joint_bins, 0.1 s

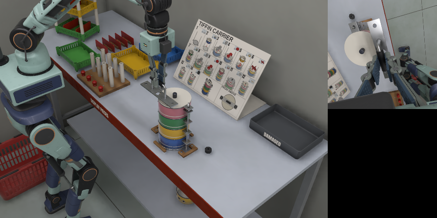R joints 41 45 -54 61 36 89 4, 263 -545 309, 1 0 -100, -100 -1 -1, 14. Torso joints 406. Base. Camera -353 -1364 1011, 48 61 -63, 79 -62 0

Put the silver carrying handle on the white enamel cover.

129 131 129 122 129 130 132 0 128 128 128 128
